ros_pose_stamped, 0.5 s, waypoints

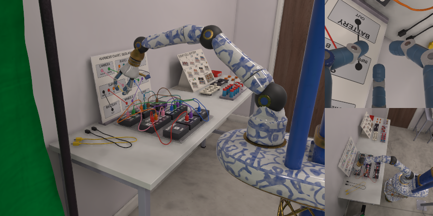R 754 21 998, 42 10 -90, -12 99 6, 31, tips 0 -24 147, 20 12 147, -20 12 147. Base. Camera -92 1018 1375, 49 -80 -34, -85 -52 0
pose: {position: {x: 0.7537, y: 0.0210, z: 0.9982}, orientation: {x: -0.051, y: 0.973, z: 0.041, w: 0.220}}
gripper: {position: 0.0312}
thumb: {thumb_x: 0.0000, thumb_y: -0.0238, thumb_z: 0.1468}
index: {index_x: 0.0203, index_y: 0.0119, index_z: 0.1467}
middle: {middle_x: -0.0203, middle_y: 0.0117, middle_z: 0.1465}
base: {forward: 0.0000, left: 0.0000, turn_left: 0.000}

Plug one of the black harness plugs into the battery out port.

pose: {position: {x: 0.7737, y: 0.0912, z: 0.9912}, orientation: {x: -0.276, y: 0.911, z: -0.065, w: 0.300}}
gripper: {position: 0.0313}
thumb: {thumb_x: 0.0000, thumb_y: -0.0239, thumb_z: 0.1464}
index: {index_x: 0.0203, index_y: 0.0118, index_z: 0.1468}
middle: {middle_x: -0.0206, middle_y: 0.0125, middle_z: 0.1470}
base: {forward: 0.0003, left: 0.0000, turn_left: 0.000}
